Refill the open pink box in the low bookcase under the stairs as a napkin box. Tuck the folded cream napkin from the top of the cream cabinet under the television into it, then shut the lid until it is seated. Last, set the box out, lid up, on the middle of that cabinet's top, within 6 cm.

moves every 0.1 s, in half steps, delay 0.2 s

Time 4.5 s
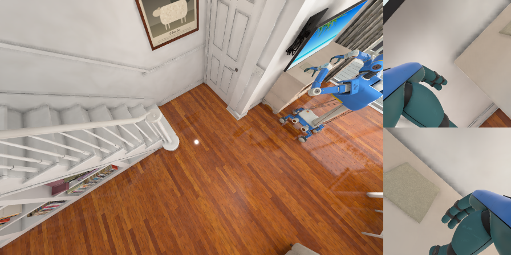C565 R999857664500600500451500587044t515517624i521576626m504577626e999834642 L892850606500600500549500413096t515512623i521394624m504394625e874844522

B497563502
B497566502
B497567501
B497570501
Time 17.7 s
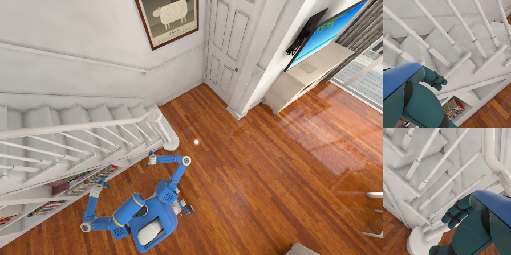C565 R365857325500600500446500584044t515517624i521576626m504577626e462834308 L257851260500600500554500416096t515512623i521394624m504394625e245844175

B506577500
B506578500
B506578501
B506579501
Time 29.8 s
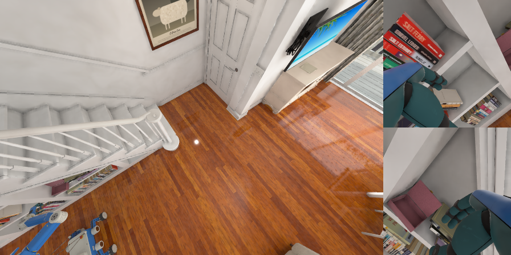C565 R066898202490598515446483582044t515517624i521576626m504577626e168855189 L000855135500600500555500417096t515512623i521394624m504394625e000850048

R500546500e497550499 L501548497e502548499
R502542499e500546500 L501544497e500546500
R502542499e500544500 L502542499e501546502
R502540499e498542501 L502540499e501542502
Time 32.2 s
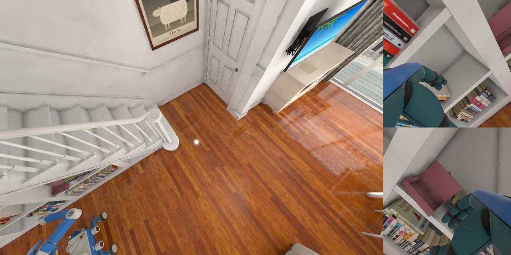C565 R062938205490598516447481583044t515517624i521576626m504577626e164896190 L000894135500600500555500417096t515512623i521394624m504394625e000888048

R417534546508510505500
R414534549508512505500e410536506
R415534551510512505500e409530502
R412534550511512507500e407528497
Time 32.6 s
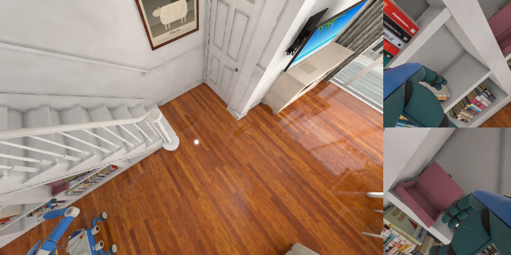C565 R048945213489597521453476585044t515517624i521576626m504577626e147904191 L000894135500600500555500417096t515512623i521394624m504394625e000888048

R412536550511510507500
R417536552511510507500
R427542555508508505500
R438550555506506504500
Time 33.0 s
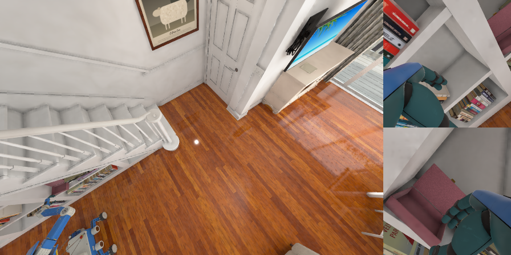C565 R030952224488595528460470587044t515517624i521576626m504577626e128910190 L000894135500600500555500417096t515512623i521394624m504394625e000888048

R453556556
R467554553e444506482
R478544544
R487532533
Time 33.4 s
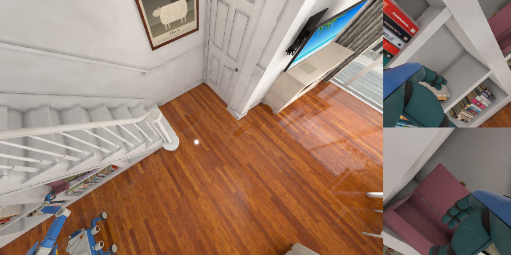C565 R017964236488594531464467587044t515517624i521576626m504577626e115913186 L000894135500600500555500417096t515512623i521394624m504394625e000888048

R494516517
hold
hold
hold
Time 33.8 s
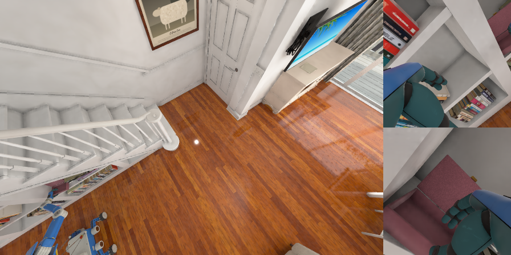C565 R015969240487594531464466587044t515517624i521576626m504577626e110913184 L000894135500600500555500417096t515512623i521394624m504394625e000888048

R503498501
hold
hold
R503522501t500505500i500494500m500494500
R503546503
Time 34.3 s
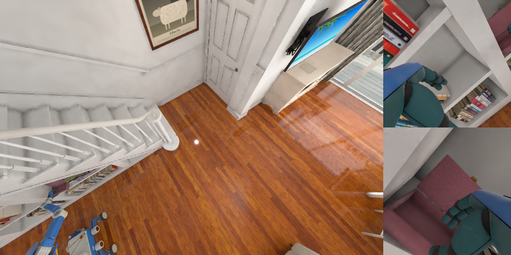C565 R015969240487594531464466587044t515517624i521576626m504577626e110913184 L000894135500600500555500417096t515512623i521394624m504394625e000888048

R506558504t500505500i500494500m500494499
R506546504t500504500i500494500m500494499
R505526502t500504500i500494500m500494500
Rt500504500i500494500
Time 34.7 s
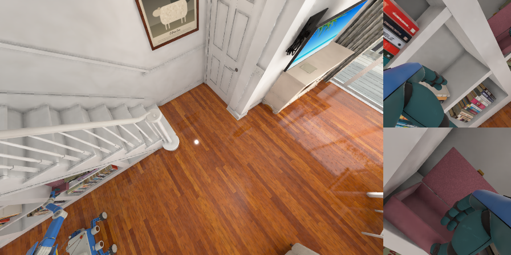C565 R016979241487594531464466587032t515523624i521569626m504569625e108917180 L000895135500600500555500417096t515512623i521394624m504394625e000888048

Rt500504500i500494500m500495500
Rt500504500i500494500m500494500
Rt500502500i500494500
Rt500499500i500494500m500495500
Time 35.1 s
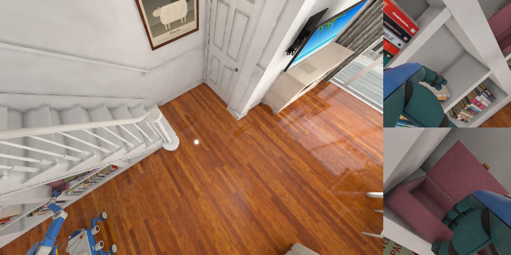C565 R016980241487594531464466587021t515526625i521561626m504563625e107917180 L000894135500600500555500417096t515512623i521394624m504394625e000888048

Rt500499500i500494500m500494500
Ri500493500
Rm500494500
Rt500503500m500497500
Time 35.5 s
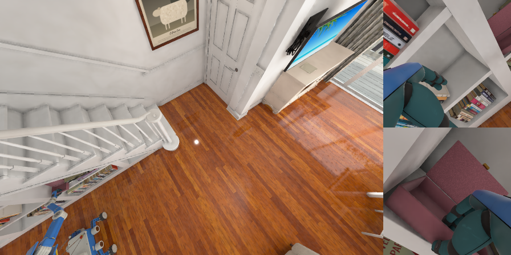C565 R016980241487594531464466587015t515526625i521555626m504557626e107917180 L000894135500600500555500417096t515512623i521394624m504394625e000888048

Rt501511498i499493497m500497498
R502498499t502522494i499487494m500494497
Rt503531489i498482491m500491495
Rt503529488i498482490
